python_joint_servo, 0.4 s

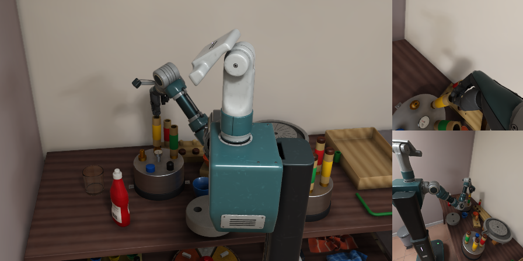R joints -1 43 54 107 14 -105 27, 304 -643 1114, 0 0 -100, 31 -95 0, 0, tips 15 41 125, 24 51 126, 6 51 126, -9 40 66, -21 39 59. Torso joints 827. Base. Camera 128 1001 2010, 1 -86 -51, -100 -2 1
arm.servo_j([-0.022, 0.756, 0.937, 1.860, 0.252, -1.832, 0.477])
arm.gripper.move(0.000)
arm.move_thumb(0.015, 0.041, 0.125)
arm.move_index(0.024, 0.051, 0.126)
arm.move_middle(0.006, 0.051, 0.126)
arm.move_ring(-0.009, 0.040, 0.066)
arm.move_little(-0.021, 0.039, 0.059)
torso.move(0.827)
base.move(0.000, 0.000, 0.000)

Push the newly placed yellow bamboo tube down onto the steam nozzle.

arm.servo_j([-0.039, 0.716, 0.929, 1.852, 0.235, -1.782, 0.480])
arm.move_thumb(0.015, 0.045, 0.123)
arm.move_index(0.023, 0.048, 0.124)
arm.move_middle(0.006, 0.048, 0.124)
arm.move_ring(-0.009, 0.040, 0.062)
arm.move_little(-0.020, 0.040, 0.055)
